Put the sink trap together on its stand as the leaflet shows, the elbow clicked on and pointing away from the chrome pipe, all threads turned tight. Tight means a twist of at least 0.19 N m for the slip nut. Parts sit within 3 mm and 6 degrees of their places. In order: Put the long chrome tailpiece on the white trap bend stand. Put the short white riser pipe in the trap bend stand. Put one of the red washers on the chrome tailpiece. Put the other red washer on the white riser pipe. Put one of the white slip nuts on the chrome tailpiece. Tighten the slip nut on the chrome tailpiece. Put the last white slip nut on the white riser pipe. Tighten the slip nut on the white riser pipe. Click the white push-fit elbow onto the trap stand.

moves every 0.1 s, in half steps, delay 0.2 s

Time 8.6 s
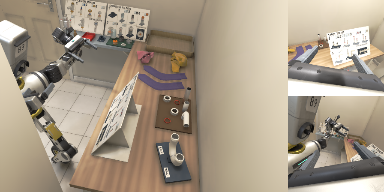C541 R404644415508507599592460495110e370703340 L439649497587529460452528417110e394688567

hold
R500496500 L500496500
R500488500e500488500 L500488500e500488500
R500478500e500478500 L500478500e496478501
R500468500e500468500 L500468500e500468500
R500458500e502458500 L500458500e508458499
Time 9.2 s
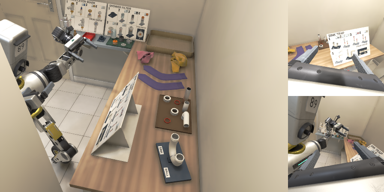C541 R404642415508507599592460495110e370701340 L439647497587529460452528417110e395687567

R500454500e502456500 L500454500e512454498
R500456500e502458502 L500456500e510456499
R500456500e500458500 L500456500e504456499
R500458500e500458500 L500458500e498458500
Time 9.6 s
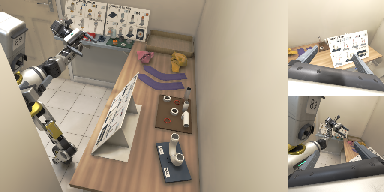C541 R404633415508507599592460495110e370693340 L439638497587529460452528417110e396678566

R500460500e500460500 L500460500e498460500
R500462500e500462500 L500462500e496462501
R500466500e498464500 L500464500e498464500
R500460500e500460500 L500460500e502458500
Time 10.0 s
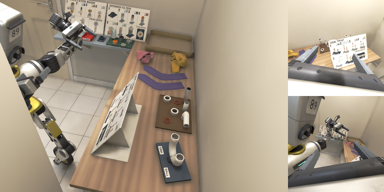C541 R404623415508507599592460495110e371683340 L439629497587529460452528417110e396668566

R500460500e500460500 L500460498e500458500
R500460500e500460500 L500460500e500460500
R500460500e500460500 L500460500e498462500
R500462500e500462500 L500462500e498462500
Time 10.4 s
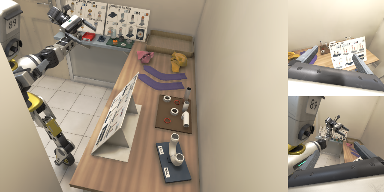C541 R404613415508507599592460495110e371672340 L439619497587529460452528417110e396657566

R500464500e500464500 L500464500e498464500
R500464500e500462500 L500464500e502464500
R500464500e500462500 L500464500e500464500
R500464500e500464500 L500464500e496464501
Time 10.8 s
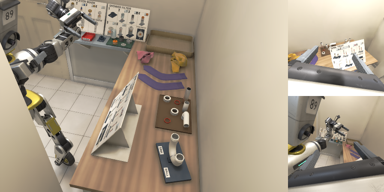C541 R404606415508507599592460495110e371666340 L439611497587529460452528417110e396651566

R500466500e500466500 L500466500e496466501
R500472500e498470500 L500470500e494470501
R500482500e496478501 L500480500e486480502
R500492500
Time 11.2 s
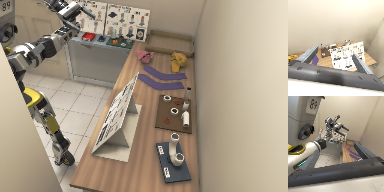C541 R404598415508507599592460495110e370656340 L439603497587529460452528417110e396641566

hold
hold
hold
hold
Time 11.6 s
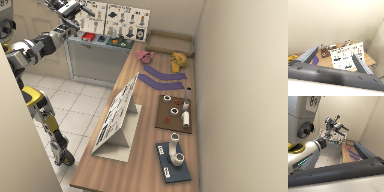C541 R404597415509507599592460495110e370655340 L439602497587529460452528417110e394640567

R491508493500502502500
R482522484503504504500
R477542465505508507500
R478562446505510509500
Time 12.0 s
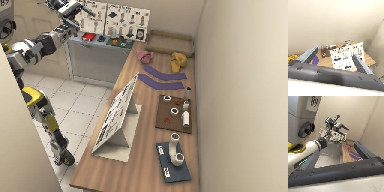C541 R403598414509507599592461494110e369656339 L439602498587529460452528417110e394640567

R480576440508512513500
R480584444508516515500
R481588452511520519500
R484590458515522520500
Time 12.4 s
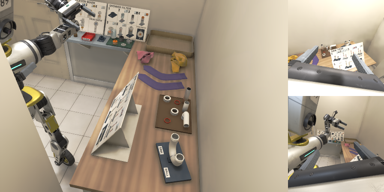C541 R397615401520502598594471481110e347673335 L439602497587529460452528417110e394640567

R485588468517524520500
R487586476517524520500
R488582484517524520500
R488580489519524520500
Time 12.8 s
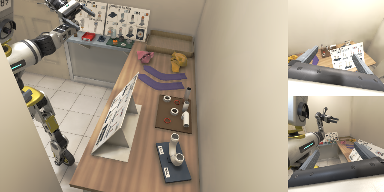C541 R394632394536494593592487464110e326684338 L439602497587529460452528417110e394640567

R487578496521524519500
R488578500521524517500
R488582504522524515500
R487584510522524515500
